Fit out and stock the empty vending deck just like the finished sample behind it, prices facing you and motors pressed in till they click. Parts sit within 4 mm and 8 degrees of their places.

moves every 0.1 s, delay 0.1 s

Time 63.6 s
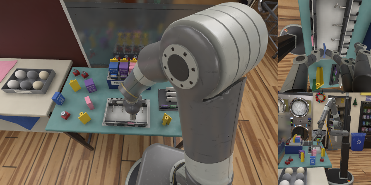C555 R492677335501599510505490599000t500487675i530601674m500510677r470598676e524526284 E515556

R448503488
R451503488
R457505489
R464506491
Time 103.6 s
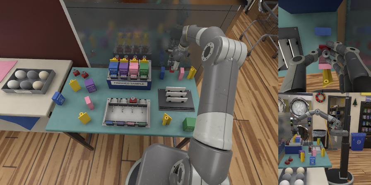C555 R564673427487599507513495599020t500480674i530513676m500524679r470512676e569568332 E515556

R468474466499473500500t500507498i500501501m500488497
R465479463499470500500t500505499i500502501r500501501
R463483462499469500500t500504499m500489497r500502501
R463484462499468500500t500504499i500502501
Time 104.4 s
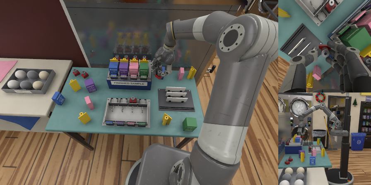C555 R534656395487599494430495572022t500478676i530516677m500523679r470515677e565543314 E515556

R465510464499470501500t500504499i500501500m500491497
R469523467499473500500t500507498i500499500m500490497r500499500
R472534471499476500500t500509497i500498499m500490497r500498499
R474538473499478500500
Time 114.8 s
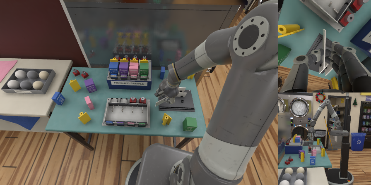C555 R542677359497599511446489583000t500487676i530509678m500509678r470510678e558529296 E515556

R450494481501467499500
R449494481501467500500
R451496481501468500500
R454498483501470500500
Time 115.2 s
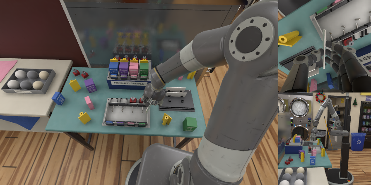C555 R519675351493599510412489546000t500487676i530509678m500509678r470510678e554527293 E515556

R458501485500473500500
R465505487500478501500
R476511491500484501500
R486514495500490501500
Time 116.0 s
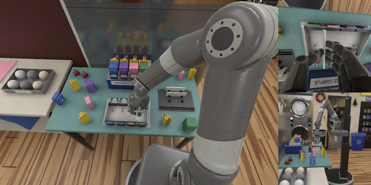C556 R499682343489599507401489504000t500487676i530509678m500509678r470510678e547531301 E515556

R500500500
hold
hold
R501502500499501500500
R501504500499502501500
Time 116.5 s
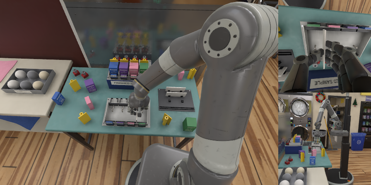C555 R499683343489599508401489504000t500487676i530509678m500509678r470510678e546531301 E515556

R501505500
R501505499
R500505498
R500504498
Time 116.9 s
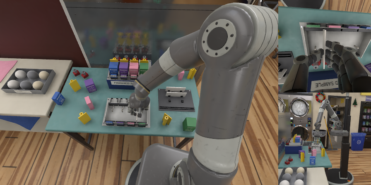C555 R500685343488599507401488506000t500487676i530509678m500509678r470510678e546533303 E515556

R500504499498500500500
R500505501497500500500
R500509502496500500500
R500511502496500500500
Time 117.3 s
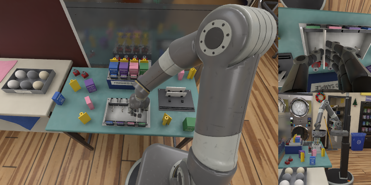C555 R500687343488599505401488506000t500487676i530509678m500509678r470510678e547534305 E515556

R501510502497500501500
R501508502
hold
R500501500
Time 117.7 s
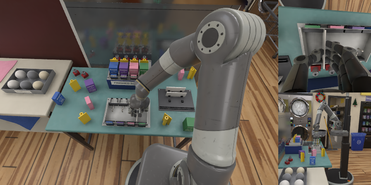C555 R500691344488599500401488507000t500487676i530509678m500509678r470510678e548538311 E515556

hold
R500500500
hold
hold
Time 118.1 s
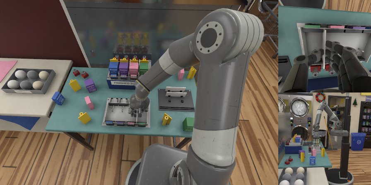C555 R500692344487599501401487507000t500487676i530509678m500509678r470510678e548539311 E515556

R500501500t500507497i500496498m500496498r500496498
Rt500501500i500500501m500499500r500499500
Rt500498500i500502500m500501500r500501500
Rt500497500i500503500m500503500r500503500
Rt500496500i500504500m500504500r500504500
R500498500t500492500i500509500m500510500r500508500
R500490500t500491500i500511500m500511500r500509500
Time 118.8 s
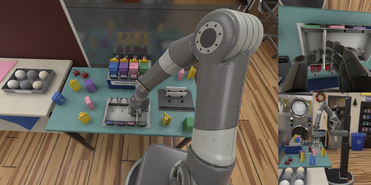C555 R500692344487599501401487507004t500484676i530512678m500512679r470513678e548539311 E515556

R501483500
R501478500e511490487
R502477501499502500500
R510483505499507500500
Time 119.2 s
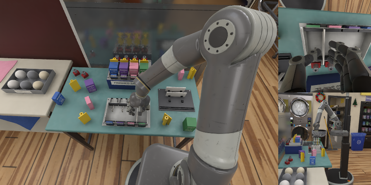C555 R500685344488599501401487507023t500476676i530522678m500522679r470521678e551535307 E515556

R520491510500512500500
R530495515500518500500r500501500
R538497519500524500500
R544498523500528500500
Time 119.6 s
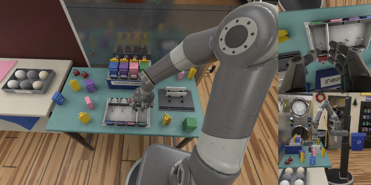C555 R506680347488599502403488520024t500476676i530522678m500523679r470522678e555532302 E515556

R547499525500530499500
R548499526500531499500
R548499526500531500500
R548499525500531500500
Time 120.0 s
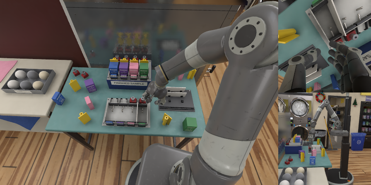C555 R528679359491599508424488564024t500476676i530522678m500523679r470523678e560532300 E515556

R548499525500530499500
R548498525500530499500
R547499525500530499500
R543500522500527499500
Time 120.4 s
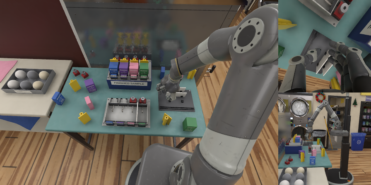C555 R547679369494599510456488589024t500476676i530522678m500523679r470523678e563533302 E515556

R537502519500524499500
R529503516501519499500
R521506512500514499500
R512509506500507500500
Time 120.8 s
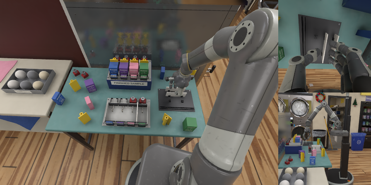C555 R566680379499599511497489599024t500476676i530522678m500523679r470523678e565537306 E515556

R504512502501502500500
R500508500
R499503500
hold
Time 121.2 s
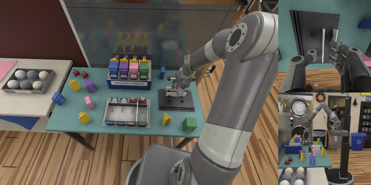C555 R569684381500599511504489599024t500476676i530522678m500523679r470523678e566539309 E515556

hold
hold
R499504499t500505500i500494500m500494499r500495500
R499508499499500500500
R500511500t500505500i500494500m500494500
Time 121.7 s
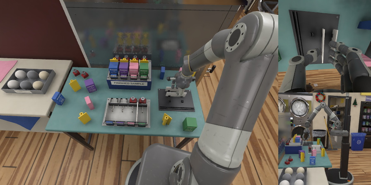C555 R569684381500599512504488599024t500476676i530522678m500523679r470523678e566540310 E515556

R500512501t500505500i500494500m500495500r500495500
R500512500t500505500i500494500m500495500r500495500
R500510499t500505500i500494500m500494500r500495500
R501507500t500505500i500494500m500495500r500495500
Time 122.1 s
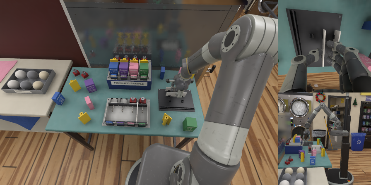C555 R569689381500599511504489599011t500481676i530515679m500516678r470517678e566543313 E515556

Rt500505500i500494499m500495500r500495500
R500501500t500505500m500495500r500495500
Rt500500499i500499499r500495500
Rt500505497i500496498m500497498r500498499
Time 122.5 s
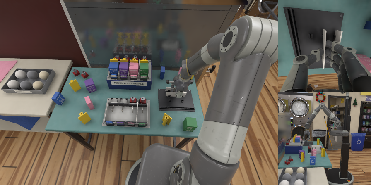C555 R569692381500599511504489599001t500486676i530510679m500510679r470511678e566544314 E515556

Rt500511495i500493497m500495497r500496498
R500499500t500516493i500491497m500494497r500495497
R500492500i500492497
R500483500m500493497
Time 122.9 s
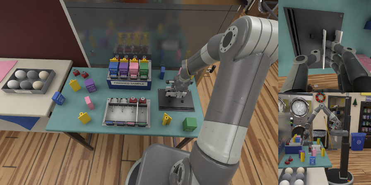C555 R569692381500599511504489599000t500487676i530509678m500509678r470509678e566544314 E515556

R500478500
R498477499500499500500
R490482496500495499500
R480488491500490499500
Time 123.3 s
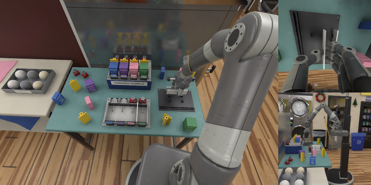C555 R569684381500599511504489599000t500487676i530509678m500509678r470510678e565539309 E515556

R470491487500485499500
R464491485500481499500
R457492482500478499500
R453493480500476499500
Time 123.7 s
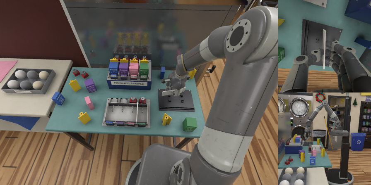C555 R556678375500599512482489598000t500487676i530509678m500509678r470510678e561534304 E515556

R452494479500475499500
R452494480500475500500
R452493480500475500500
R452493480500475499500
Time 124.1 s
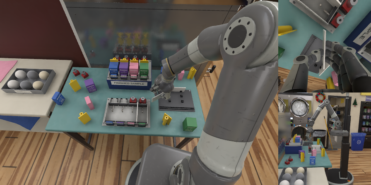C555 R538676367497599512451489586000t500487676i530509678m500509678r470510678e556530299 E515556

R452493480500475499500
R451495479500475500500
R452497480501474500500
R452499480501475500500
